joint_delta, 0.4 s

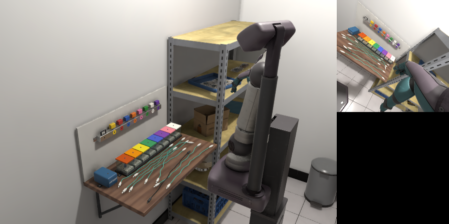R joints 36 -13 -43 100 27 83 -81, 178 -280 1305, 0 0 -100, 100 0 0, 96, tips 15 -12 123, 20 106 124, 4 96 125, -13 101 122, -28 103 103. Torso joints 760. Base. Camera -328 1153 1854, 51 -76 -41, -83 -56 0

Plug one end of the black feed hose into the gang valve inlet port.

R500499500500500500500475t500500500i495500500m502448450r502439445l507436459 B500500500
